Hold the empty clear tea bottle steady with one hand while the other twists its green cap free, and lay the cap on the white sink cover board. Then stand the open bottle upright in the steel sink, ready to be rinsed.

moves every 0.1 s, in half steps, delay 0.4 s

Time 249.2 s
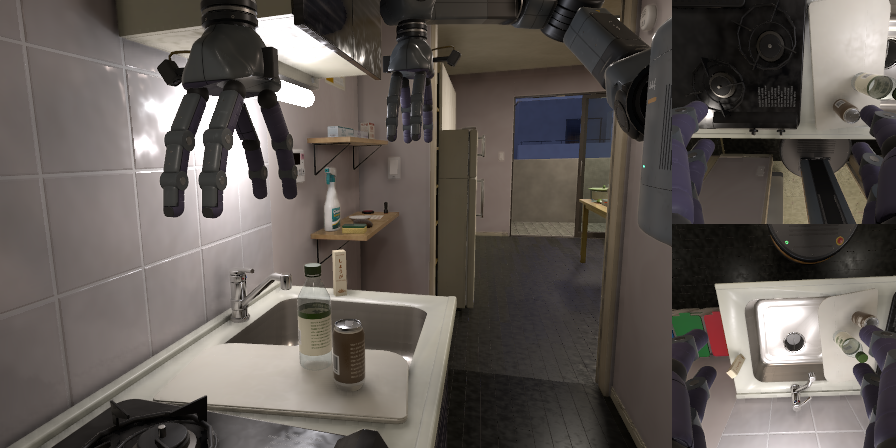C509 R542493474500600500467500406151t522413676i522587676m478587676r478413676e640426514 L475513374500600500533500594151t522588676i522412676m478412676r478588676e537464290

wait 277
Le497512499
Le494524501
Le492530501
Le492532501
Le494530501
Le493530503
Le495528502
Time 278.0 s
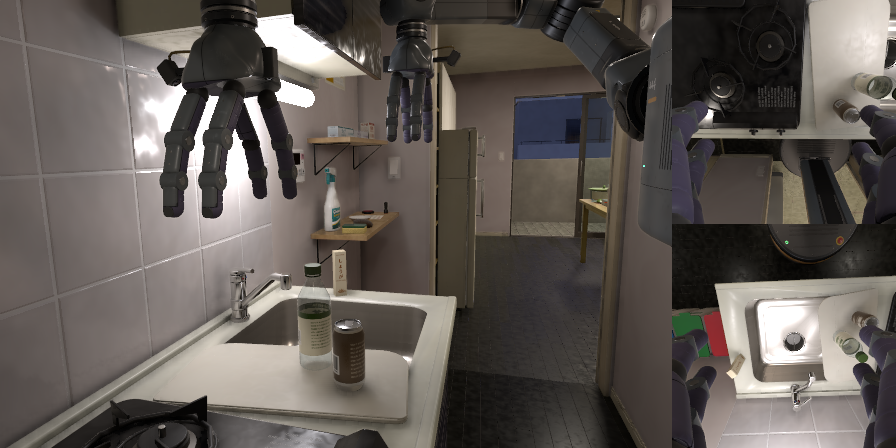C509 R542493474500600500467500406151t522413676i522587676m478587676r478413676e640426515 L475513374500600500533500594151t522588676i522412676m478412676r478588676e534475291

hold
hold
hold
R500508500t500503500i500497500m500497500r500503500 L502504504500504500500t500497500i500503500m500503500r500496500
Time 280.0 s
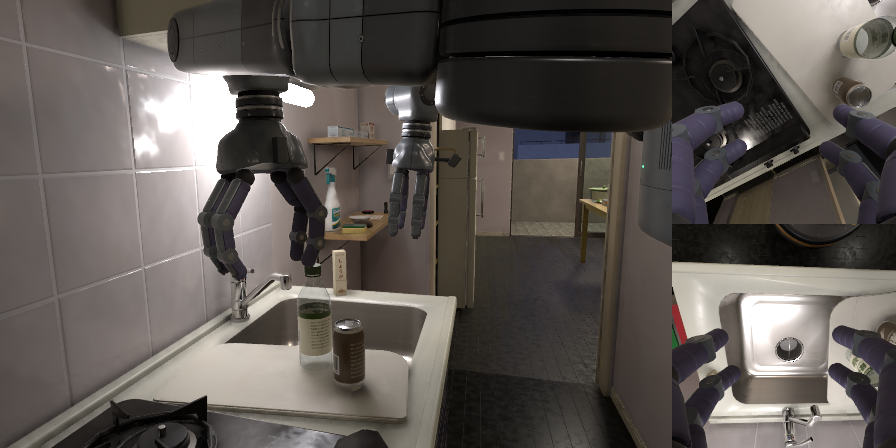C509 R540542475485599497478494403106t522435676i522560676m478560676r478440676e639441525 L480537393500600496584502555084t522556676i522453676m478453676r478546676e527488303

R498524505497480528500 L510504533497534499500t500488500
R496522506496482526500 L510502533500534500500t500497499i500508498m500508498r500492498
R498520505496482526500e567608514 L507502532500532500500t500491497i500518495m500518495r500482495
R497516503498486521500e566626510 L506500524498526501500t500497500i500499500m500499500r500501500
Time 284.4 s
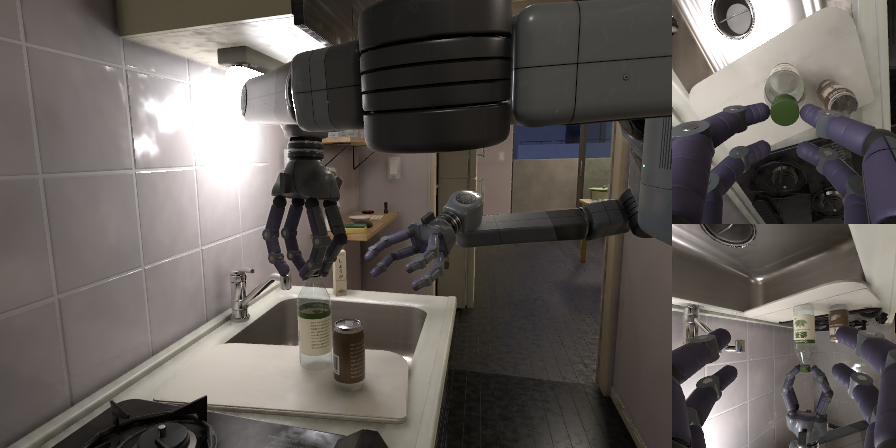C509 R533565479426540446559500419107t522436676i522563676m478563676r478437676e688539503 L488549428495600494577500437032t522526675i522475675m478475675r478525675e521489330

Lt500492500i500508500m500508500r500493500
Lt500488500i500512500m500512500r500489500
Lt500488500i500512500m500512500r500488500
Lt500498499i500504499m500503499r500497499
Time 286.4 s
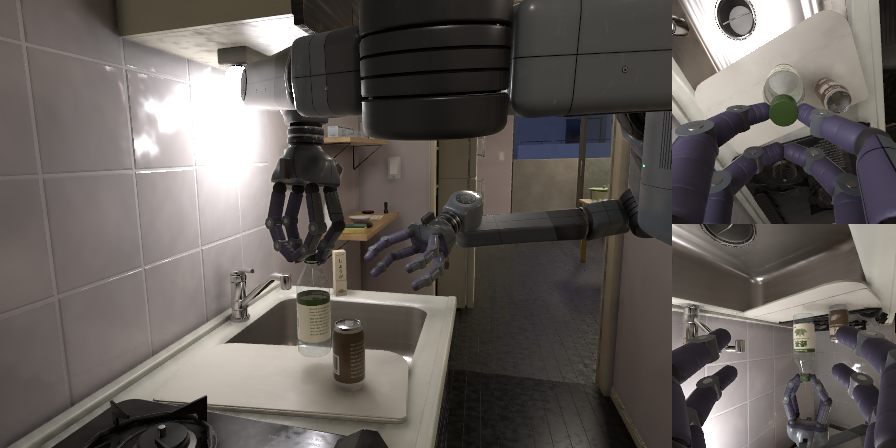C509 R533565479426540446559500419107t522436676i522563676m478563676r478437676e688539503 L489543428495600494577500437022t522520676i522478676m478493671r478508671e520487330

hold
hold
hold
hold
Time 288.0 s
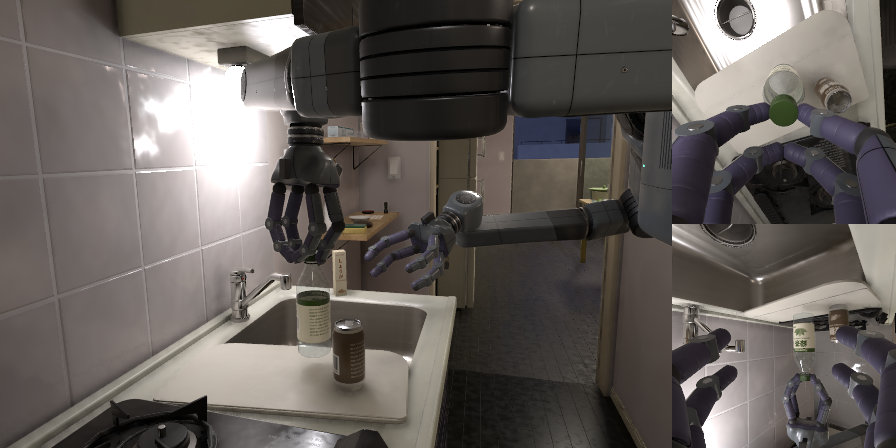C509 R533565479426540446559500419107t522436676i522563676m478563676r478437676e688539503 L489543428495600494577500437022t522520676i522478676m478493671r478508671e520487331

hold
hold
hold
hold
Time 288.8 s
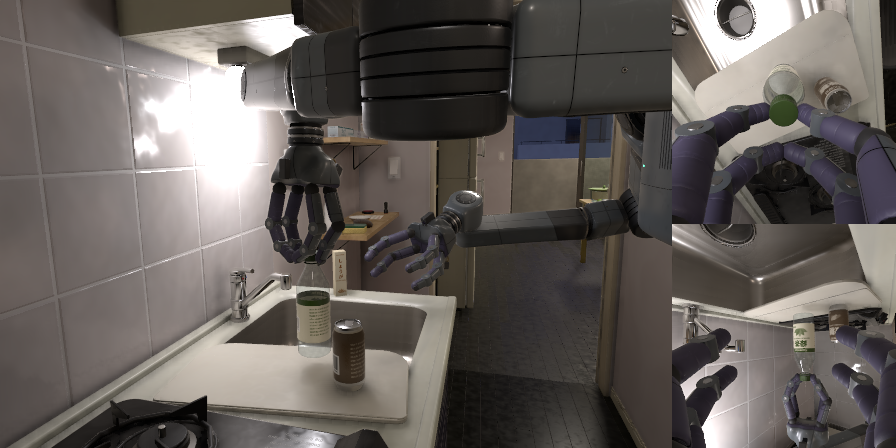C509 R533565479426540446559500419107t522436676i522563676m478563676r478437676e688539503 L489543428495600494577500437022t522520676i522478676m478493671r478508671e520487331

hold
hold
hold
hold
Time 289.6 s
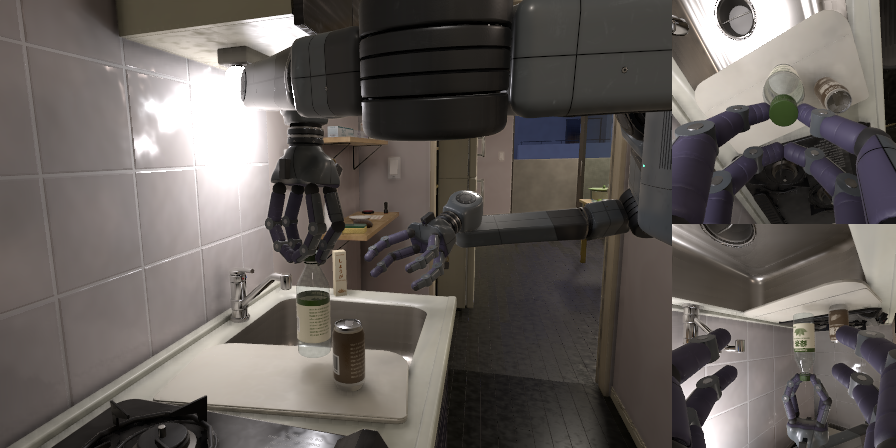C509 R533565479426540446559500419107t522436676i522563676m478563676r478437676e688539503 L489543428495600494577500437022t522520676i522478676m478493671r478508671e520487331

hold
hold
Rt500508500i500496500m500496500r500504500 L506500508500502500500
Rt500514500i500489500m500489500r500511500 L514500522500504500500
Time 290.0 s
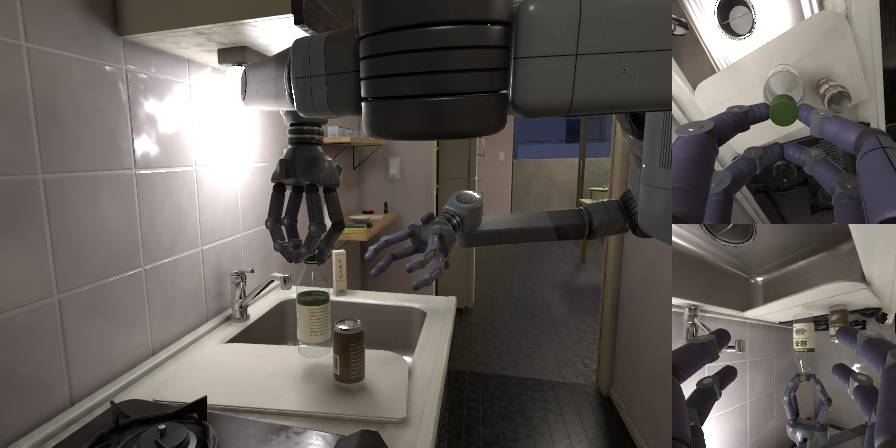C509 R533565479426540446559500419107t522436676i522563676m478563676r478437676e688539503 L489543428495600494577500437022t522520676i522478676m478493671r478508671e520487331

L529502540500508500500
Ri500489500m500489500r500511500 L541502558500512500500
Ri500496500m500496500r500504500 L549502572500516500500
R500500500t500502500i500495500m500495500r500505500 L555502580500518500500
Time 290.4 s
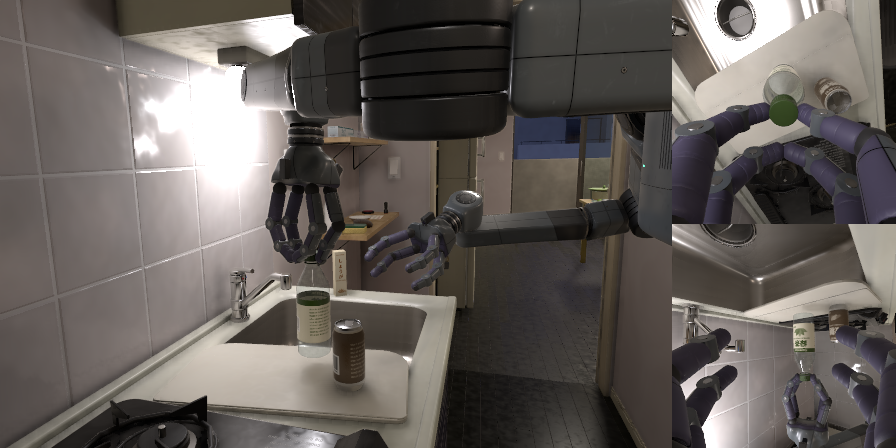C509 R533565479426540446559500419106t522438676i522563676m478563676r478437676e688539503 L489543429495600494577500436022t522520676i522478676m478493671r478508671e520487331

R494504496t500499500i500499500m500499500r500501500 L559504583500518500500
R484508489t500503499i500493499m500493499r500507499 L559504583500518500500
R471516480t500502500i500498500m500498500r500502500 L551502576503516501500
R461522471t500505499i500494499m500494499r500506499 L544502564503514501500
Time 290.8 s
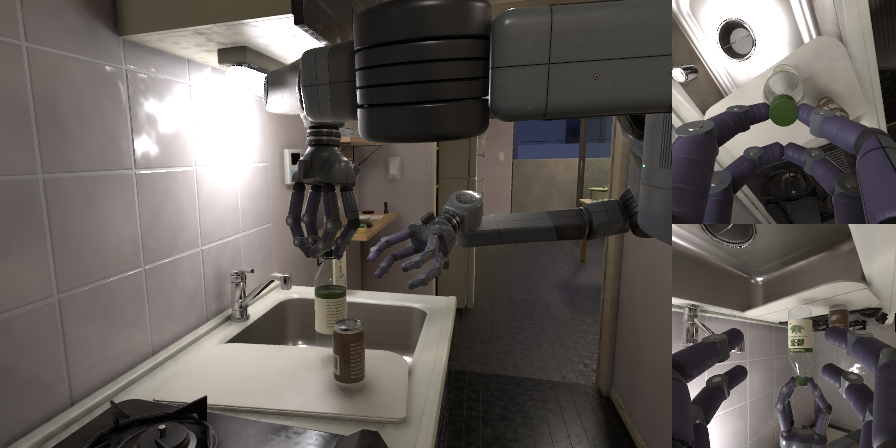C509 R533565479426540446559500419081t522450676i522551676m478551676r478449676e688539504 L499544443494600494570500429022t522520676i522478676m478493671r478508671e520487345

R457524467t500501500i500501500m500501500r500499500 L530502543502510499500
R457524467 L518502525
R467518475i500502500m500502500r500498500 L509500511500502500500
R480510485
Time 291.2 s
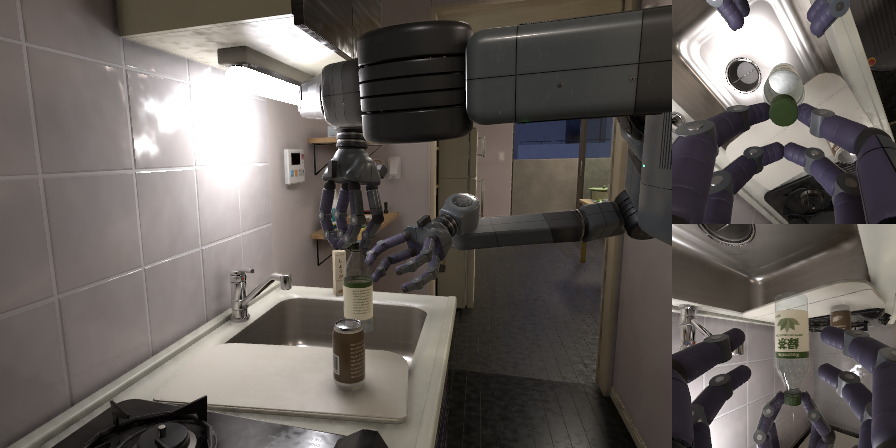C509 R528567476426540446559500419074t522453676i522546676m478546676r478454676e682542505 L511545461493600495560500420022t522520676i522478676m478493671r478508671e523487360

hold
R499500498 L500498500502500499500
hold
L499500498
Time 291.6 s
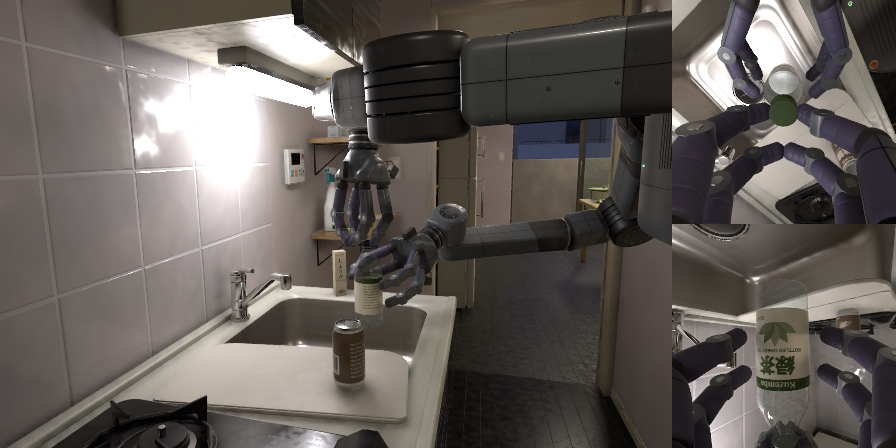C509 R520572470426540446559500419074t522454676i522546676m478546676r478454676e676545505 L514545466493600495557499418022t522520676i522478676m478493671r478508671e524487364

hold
hold
hold
hold
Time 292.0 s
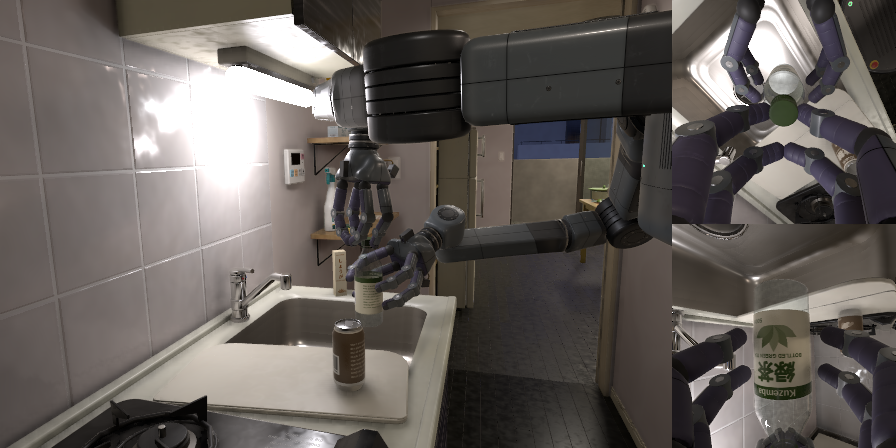C509 R520572469426540446559500419074t522453676i522547676m478547676r478453676e675545505 L514545466494600495557500418022t522520676i522478676m478493671r478508671e524487364

hold
Rt500501500i500499500m500499500r500501500
Rt500509500i500491500m500491500r500509500
Rt500512500i500488500m500488500r500512500
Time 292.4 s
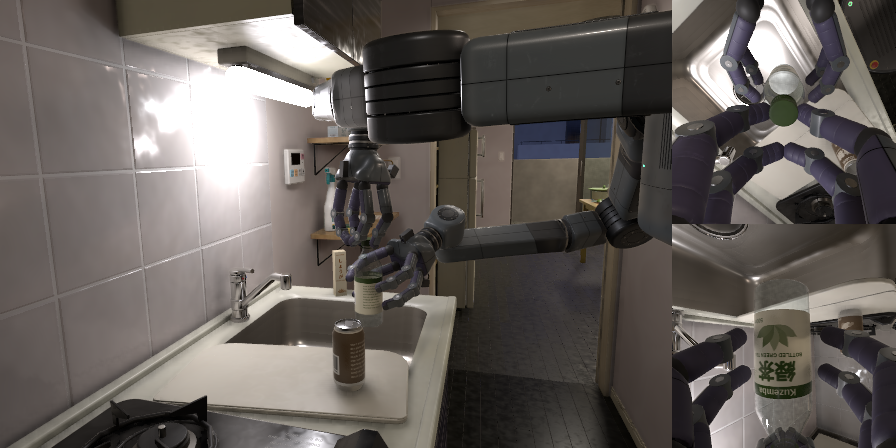C509 R520572469426540446559500419074t522453676i522547676m478547676r478453676e675545505 L514545466494600495557500418022t522520676i522478676m478493671r478508671e524487363

Rt500512500i500488500m500488500r500512500
Rt500511500i500488500m500488500r500512500
Rt500502499i500496499m500497499r500503499
Rt500505498i500491498m500493498r500507498
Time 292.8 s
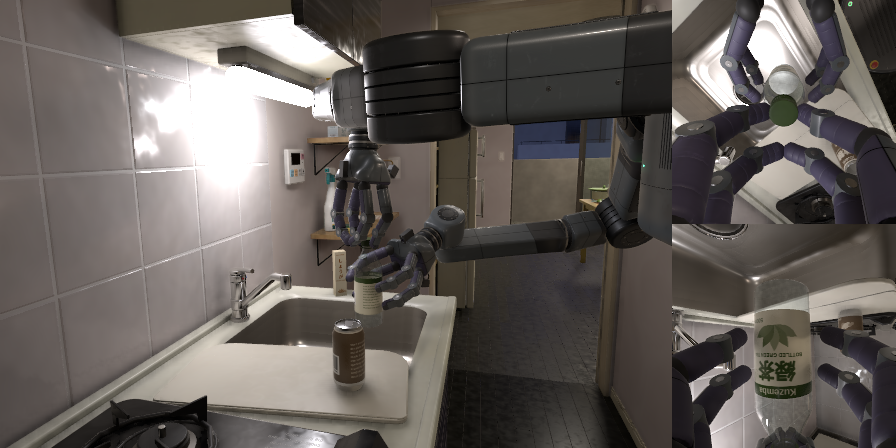C509 R520572469426540446559500419071t522455676i522545676m478545676r478455676e675545505 L514545466494600495557500418022t522520676i522478676m478493671r478508671e524487363

Rt500509497i500485496m500487496r500512496
Rr500513497
Rt500510498
Rm500489498
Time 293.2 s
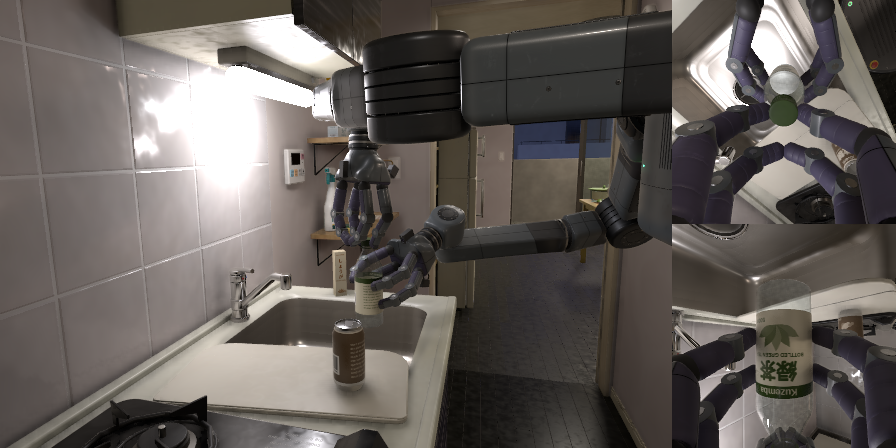C509 R520572470426540446559500419052t522465676i522536676m478535676r478466676e675545505 L514545466494600495557500418022t522520676i522478676m478493671r478508671e524487363

hold
hold
hold
L500500500500496500500t500480491i500529487m500514493r500486493
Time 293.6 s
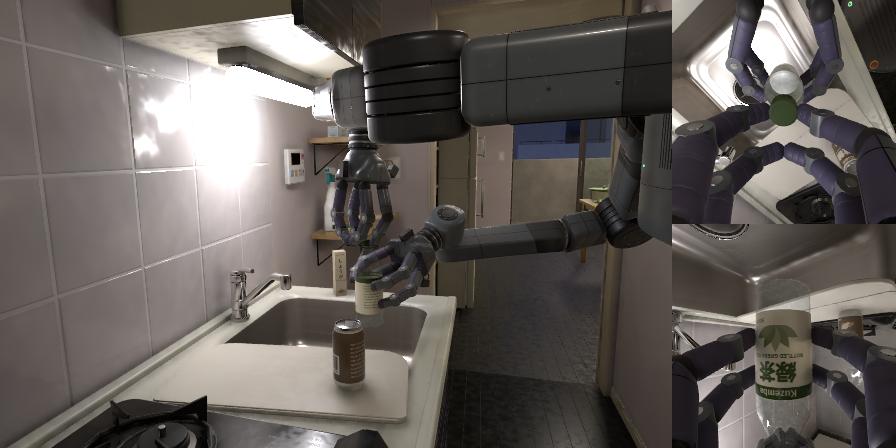C509 R519572469426541446559500419050t522466675i522535675m478533675r478467675e674545505 L514545466494600495557500418022t522520676i522478676m478493671r478508671e524487363

L501500497500490500500t500474488i500537482m500521488r500479488
L503500497500484500500t500474487m500521488r500478488
L503498497500474500500t500473487i500539481m500522488r500478488
L505498496500462500500
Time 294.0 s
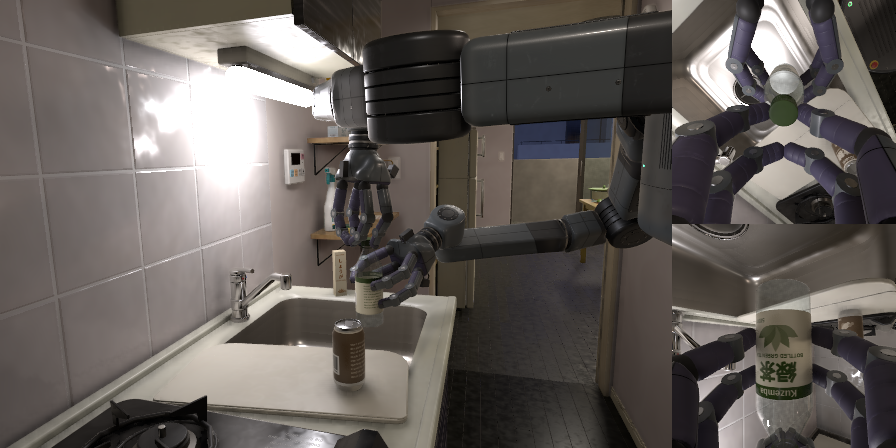C509 R520572469426541446559500419049t522466675i522535675m478533675r478467675e674545505 L514545466494600495558500418022t522520676i522478676m478493671r478508671e524487363

L507500495500448500500
L509500491500434500500
L512498492500418500500
L515498495500406500500
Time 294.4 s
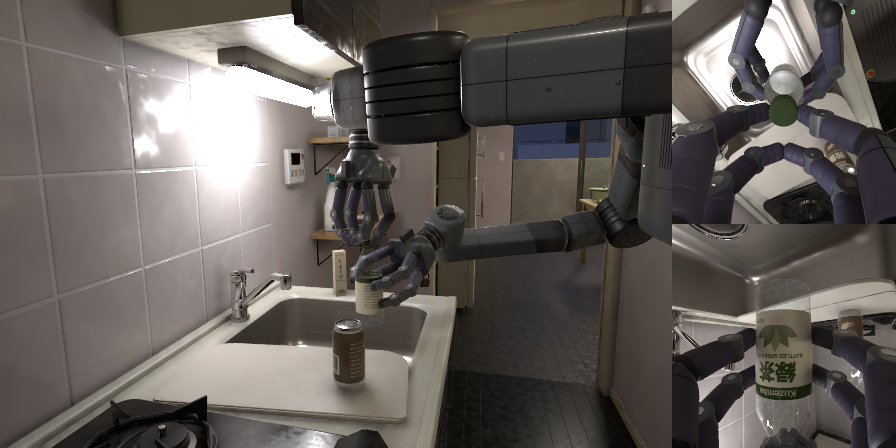C509 R520572469426541446559500419049t522466675i522534675m478532675r478467675e674545505 L515545465494600494567500426021t522519675i522479676m478494671r478507671e524487363

Rm500494498r500510497 L515498500500402500500t501474488i500533483m500522488r500478488
Rt500511497i500486496m500499499r500503499 L516498502498402501500t500484492i500523488m500524487r500476487e503518501
Ri500485496m500502500r500499500 L517500503498402501500t500508504i500491505m500492505r500509505
L516500506500418500500t500505504i500495505m500495505r500505505
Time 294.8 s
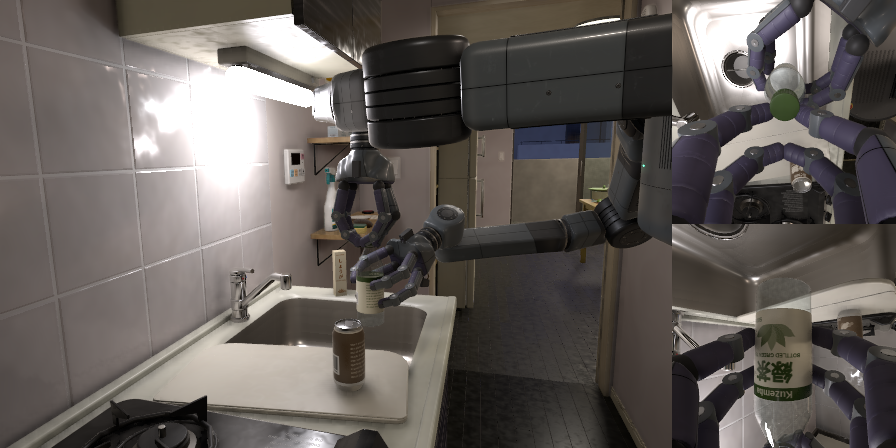C509 R519572470426541446559500419050t522465676i522534675m478527674r478470675e674545505 L518545464498600492597500476000t522509672i522494671m478494671r478507671e524489363

Rm500497499 L508498503500456500500t500503504
Lt500499502i500500503m500501502r500499502
Rt500509498i500486497r500505499 L500500500t500496501i500503501m500503501r500496501
L500500500500500500500t500495500i500504500m500504500r500496500
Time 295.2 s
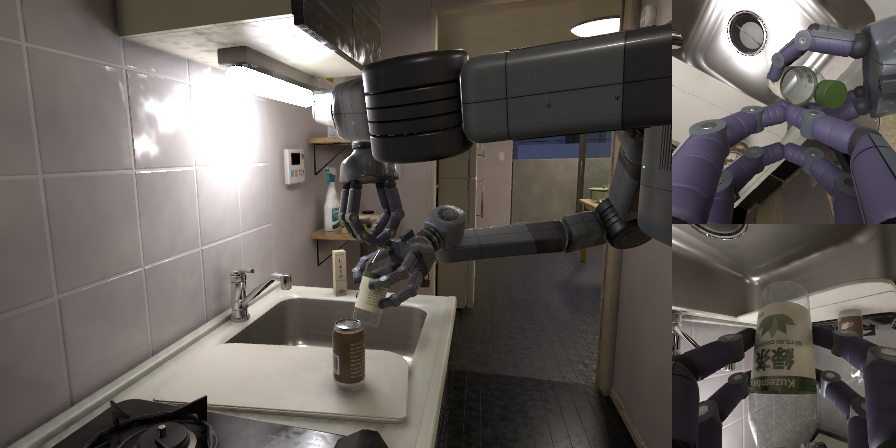C509 R520572469426540446559500419049t522466675i522535675m478525673r478475673e675546505 L521545464503600492591500541000t522509672i522494671m478494672r478508672e524492364

Lt500495500i500504500m500504500r500495500
Lt500490495i500515493m500515493r500485493
Rr500501500 Lt500482491i500527486m500526486r500474486
Lt500488494i500518491m500517492r500483492
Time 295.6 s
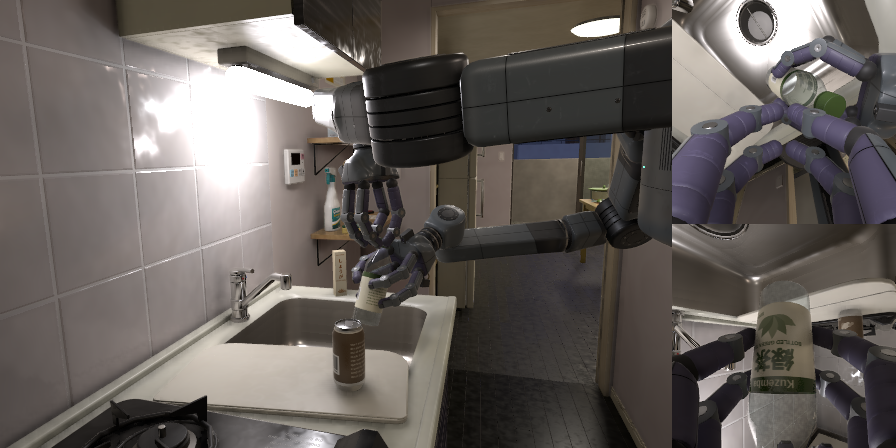C509 R520572469426540446559500419049t522466675i522535675m478524673r478475673e675546505 L522545465505600493582500558000t522510676i522491676m478491676r478510676e524492364

Lt500496498i500507497m500507497r500494497
Lt500498499i500504499m500504499r500497499
Li500504498m500504498
Rm500500501 Lt500498498r500496498
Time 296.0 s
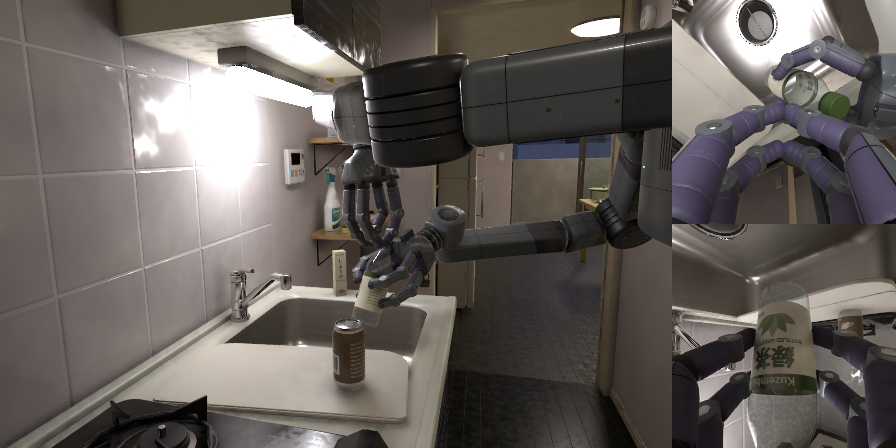C509 R520572469426540446559500419049t522466675i522535675m478523673r478477673e675546505 L522545465505600493582500558000t522507676i522494676m478494675r478507675e524492364

Lm500504498
Lr500496498
Rm500499499 Lt500497499
Lt500497499
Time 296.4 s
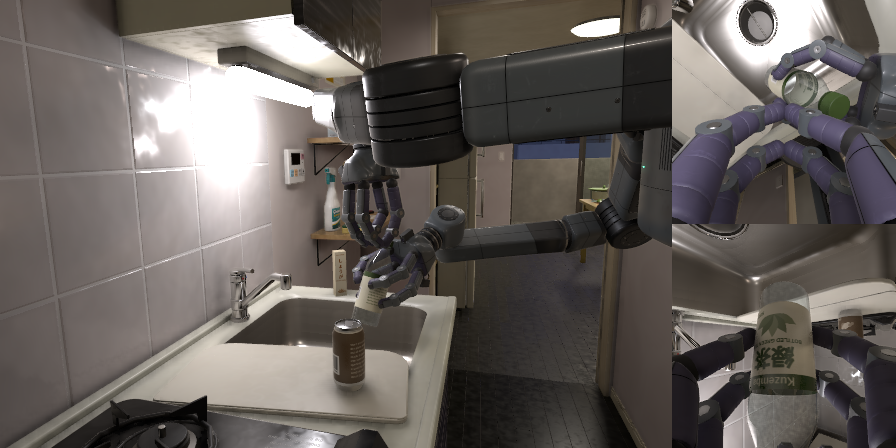C509 R520572469426540446559500419049t522466675i522535675m478523673r478476673e675546505 L522545465505600493582500558000t522508676i522493676m478493676r478508676e524492364

Li500503499m500503498
hold
hold
hold
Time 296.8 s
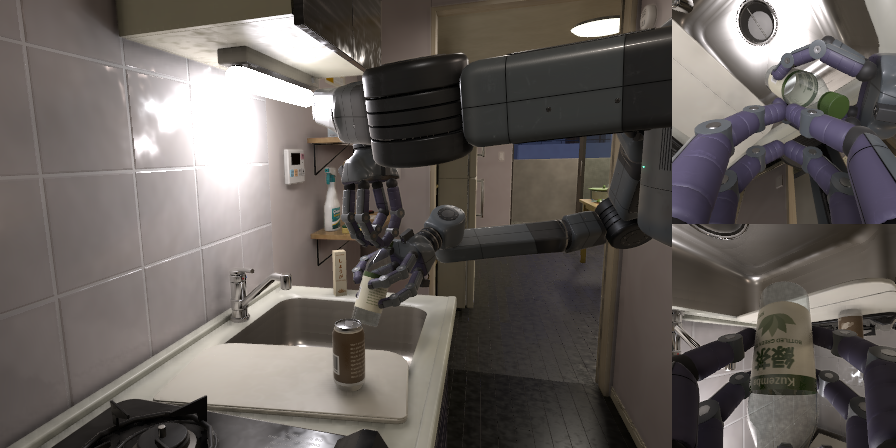C509 R520572470426540446559500419049t522466675i522535675m478523673r478476673e675546505 L522545465505600493582500558000t522509675i522493676m478493676r478509676e524492364

Lt500498499
hold
hold
Lr500497499
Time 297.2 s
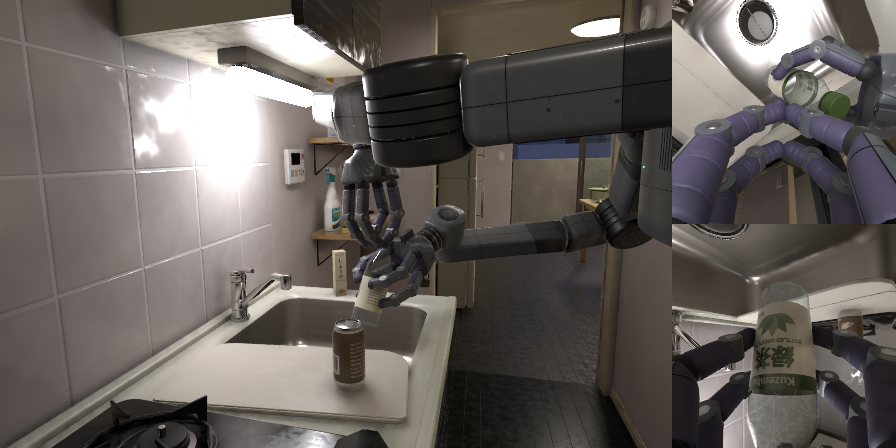C509 R520572470426540446559500419049t522466675i522535675m478523673r478476673e675546505 L522545465505600493582500558000t522509675i522493676m478492675r478508676e524492364

hold
hold
hold
hold
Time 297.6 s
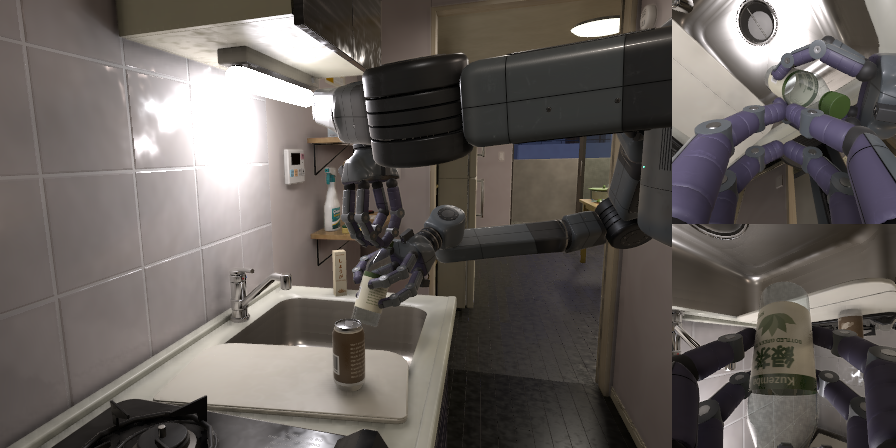C509 R520572470426540446559500419049t522466675i522535675m478523673r478476673e675546505 L522545465505600493582500558000t522509675i522493676m478492675r478508676e524492364

hold
hold
hold
hold
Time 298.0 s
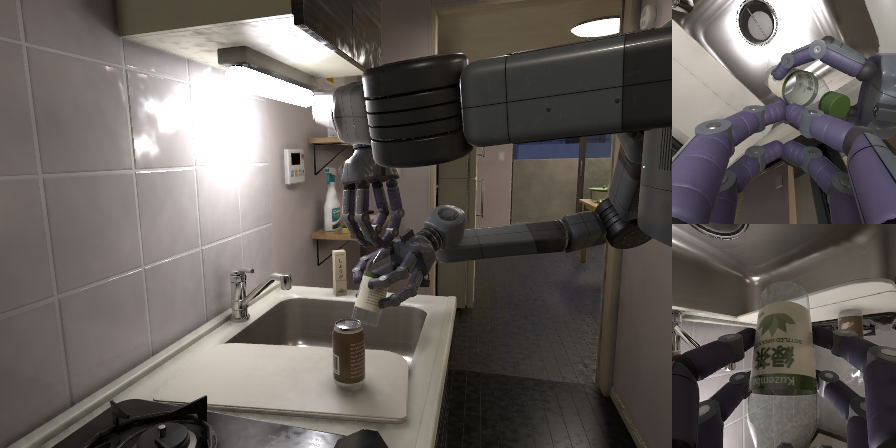C509 R520572470426540446559500419049t522466675i522535675m478523673r478476673e675546505 L522545465505600493582500558000t522509675i522493676m478492675r478508676e524492364

hold
hold
hold
hold
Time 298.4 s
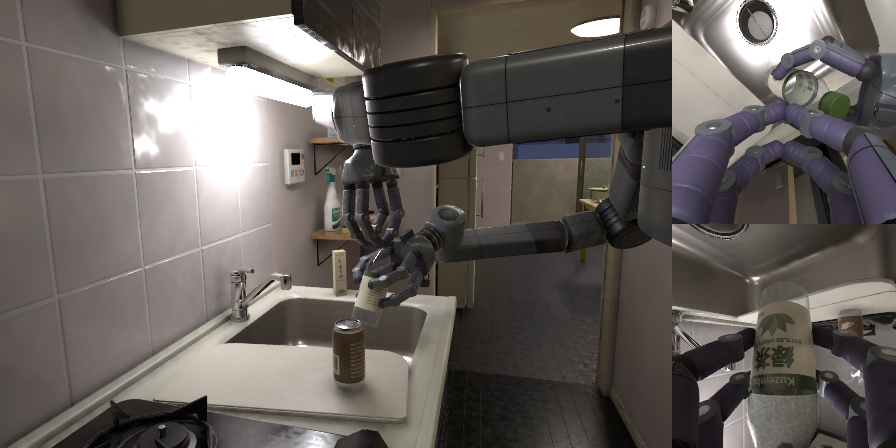C509 R520572470426540446559500419049t522466675i522535675m478523673r478476673e675546505 L522545465505600493582500558000t522509675i522493676m478492675r478508676e524492364

hold
hold
hold
hold
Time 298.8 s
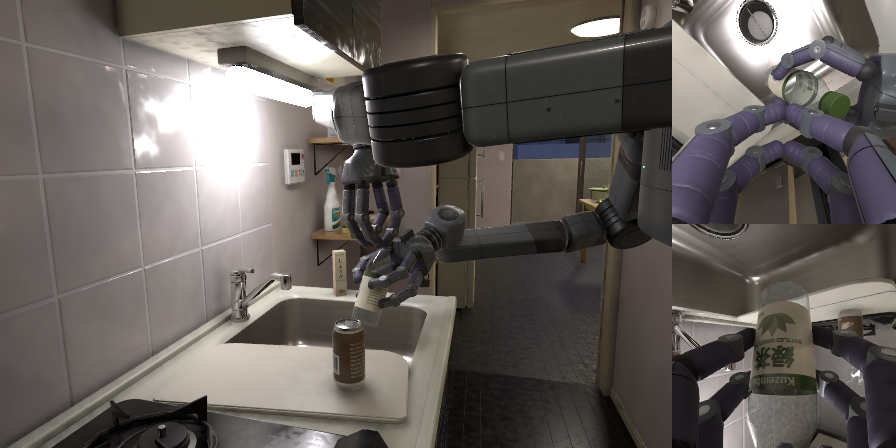C509 R520572470426540446559500419049t522466675i522535675m478523673r478476673e675546505 L522545465505600493582500558000t522509675i522493676m478492675r478508676e524492364

hold
hold
hold
hold
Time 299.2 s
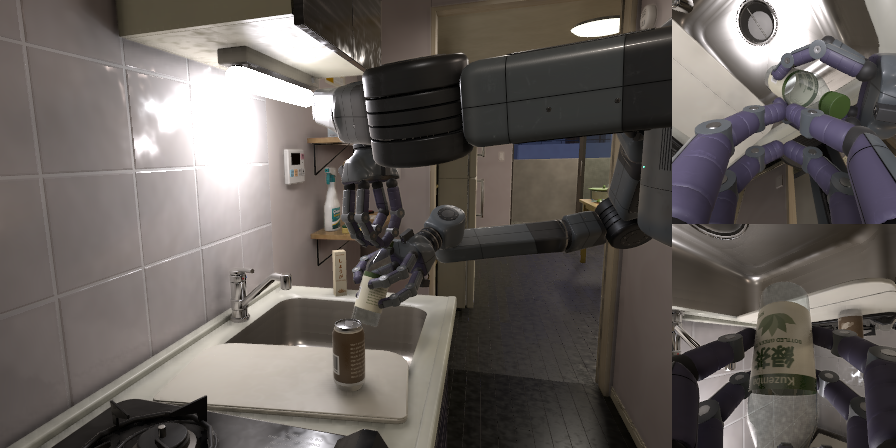C509 R520572470426540446559500419049t522466675i522535675m478523673r478476673e675546505 L522545465505600493582500558000t522509675i522493676m478492675r478508676e524492364

hold
hold
hold
hold
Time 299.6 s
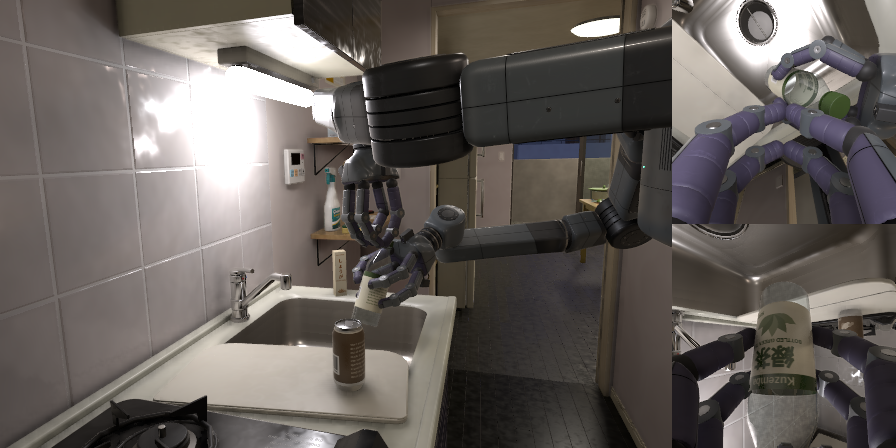C509 R520572470426540446559500419049t522466675i522535675m478523673r478476673e675546505 L522545465505600493582500558000t522509675i522493676m478492675r478508676e524492364

hold
hold
hold
hold
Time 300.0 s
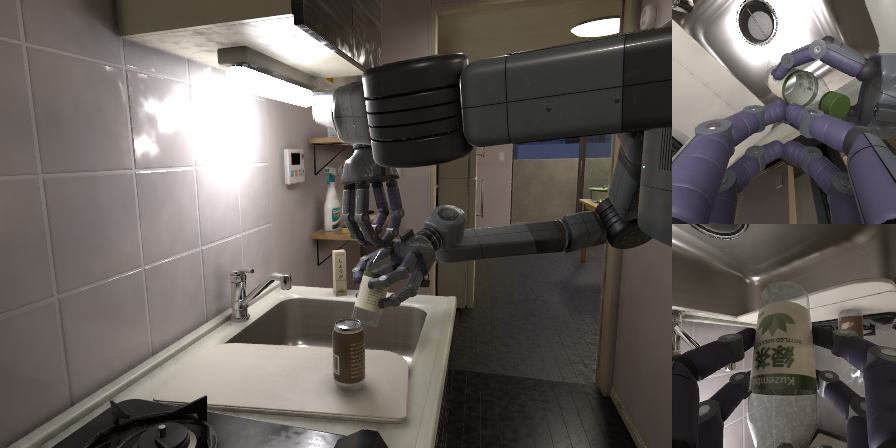C509 R520572470426540446559500419049t522466675i522535675m478523673r478476673e675546505 L522545465505600493582500558000t522509675i522493676m478492675r478508676e524492364

Lm500503499
hold
hold
hold
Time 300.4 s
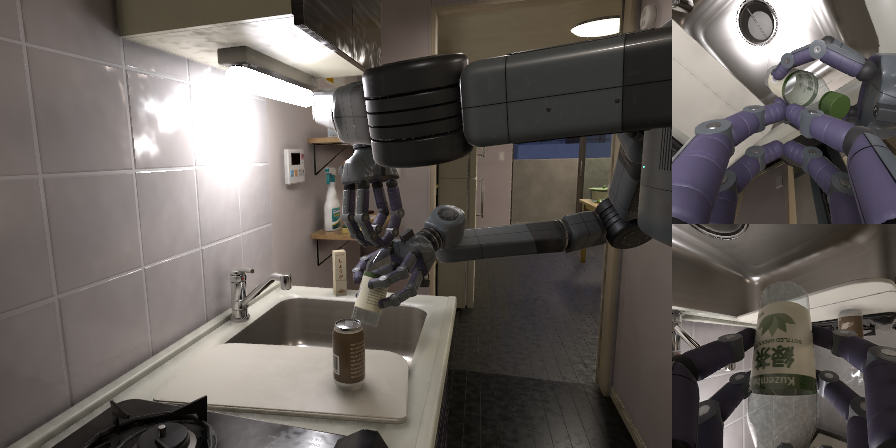C509 R520572470426540446559500419049t522466675i522535675m478523673r478476673e675546505 L522545465505600493582500558000t522509675i522493676m478492675r478508676e524492364

hold
hold
hold
hold
